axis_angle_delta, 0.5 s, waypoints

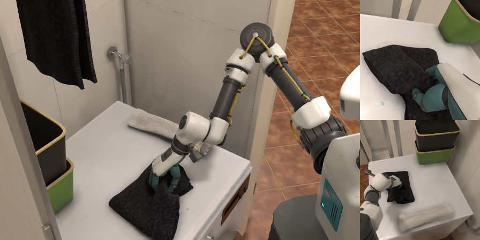R 443 -280 42, -14 14 -98, 99 1 -14, 12, tips 24 47 120, 20 77 125, 4 72 125, -13 70 122, -28 71 109. Camera 585 530 1029, -16 -74 -65, -98 19 1

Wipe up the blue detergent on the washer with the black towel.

position: -1.5 4.1 0.1; rotation: -0.34 0.64 0.69 0.3; gripper: 0.0; thumb: -0.4 1.9 -1.0; index: 0.1 -1.8 -0.4; middle: 0.1 -1.0 -0.4; ring: 0.0 -0.1 0.0; little: 0.0 0.1 0.0
